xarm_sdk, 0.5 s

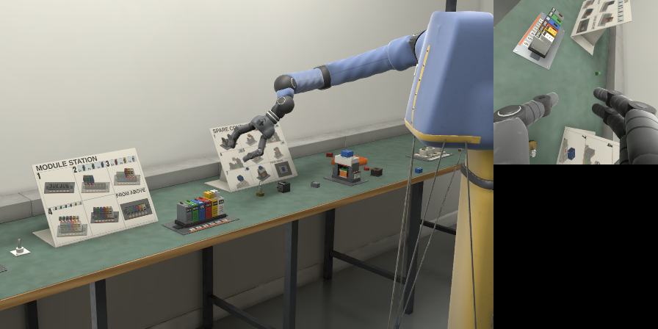R 841 -99 225, 69 16 -71, 69 -46 56, 61, tips 0 -43 177, 15 41 178, -15 41 178. Base. Camera 690 2529 853, 5 -97 -25, -100 -5 1
arm.set_servo_cartesian([841.4, -98.5, 225.3, 141.6, -25.2, 74.7])
arm.set_gripper_position(342)
arm.move_thumb(0.0, -42.7, 176.9)
arm.move_index(15.2, 40.8, 178.2)
arm.move_middle(-15.2, 41.1, 178.1)
base.move(0.0, 0.0, 0.0)

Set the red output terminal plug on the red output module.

arm.set_servo_cartesian([784.4, -210.6, 228.9, 138.8, -16.3, 75.6])
arm.set_gripper_position(340)
arm.move_thumb(0.0, -43.1, 177.0)
arm.move_index(15.2, 41.5, 177.8)
arm.move_middle(-15.2, 41.5, 178.2)
base.move(0.0, -0.1, 0.0)
